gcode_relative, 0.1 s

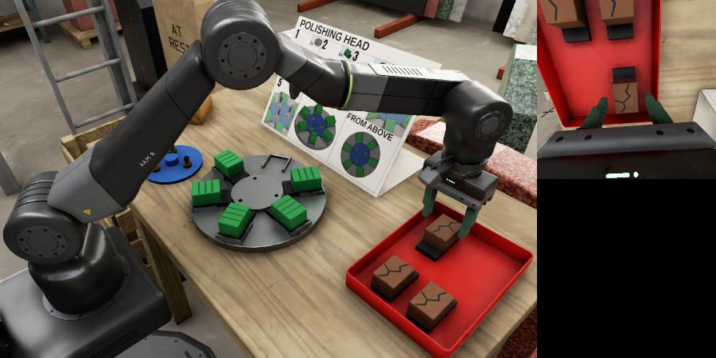R 631 -390 65, -1 0 -100, -4 100 0, 64. Base. Camera 67 -642 631, 44 63 -64, 79 -61 -6

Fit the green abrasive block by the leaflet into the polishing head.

G91 G1 X-0.8 Y13.6 Z8.9 A0.0 B0.0 C0.2 S92.5
